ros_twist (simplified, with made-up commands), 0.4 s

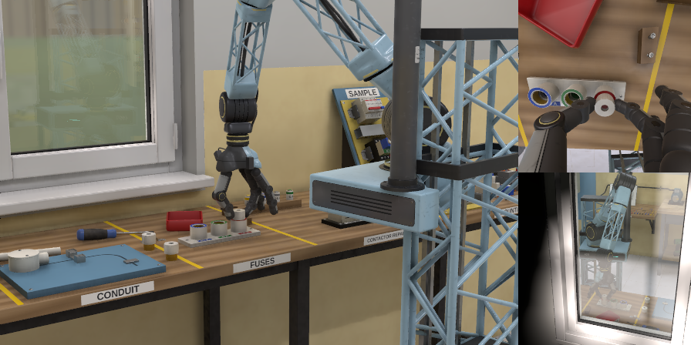R 523 139 68, 0 0 -100, -14 -99 0, 26, tips 0 -26 176, 30 94 176, 0 24 177, -30 94 176. Camera -1005 1473 547, 72 -67 -18, -68 -73 0

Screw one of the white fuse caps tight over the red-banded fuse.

twist: {linear: {x: 0.001, y: -0.002, z: 0.000}, angular: {x: 0.00, y: 0.01, z: -1.84}}
gripper: {position: 0.011}
thumb: {thumb_x: 0.000, thumb_y: 0.000, thumb_z: 0.000}
index: {index_x: 0.000, index_y: 0.000, index_z: 0.000}
middle: {middle_x: 0.000, middle_y: 0.000, middle_z: 0.000}
ring: {ring_x: 0.000, ring_y: 0.000, ring_z: 0.000}
